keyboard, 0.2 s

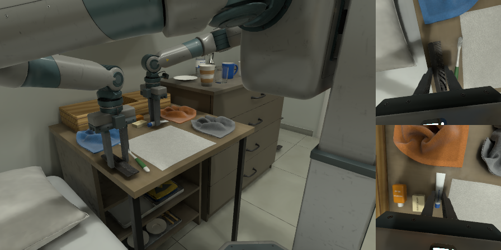R -150 376 993, 0 100 0, 72 0 -69, 21. L -221 374 648, 0 100 1, 71 0 71, 40. Base. Camera 1160, 0 37 93, 100 1 0

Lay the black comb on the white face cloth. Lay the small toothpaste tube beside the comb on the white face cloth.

R> d1 r12 w2 x2 L> d3 r11 w3 e3 x2
